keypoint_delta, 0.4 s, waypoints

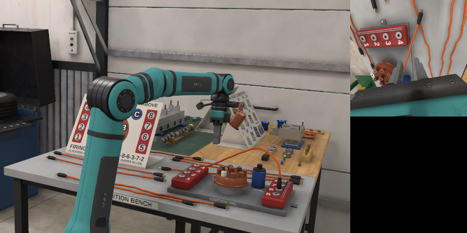R 182 381 1553, -3 99 -14, 28 14 95, 30. Base. Camera 539, 1 18 98, 100 -5 0

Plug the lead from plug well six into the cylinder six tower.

R466548575436495542478497516 B500500500
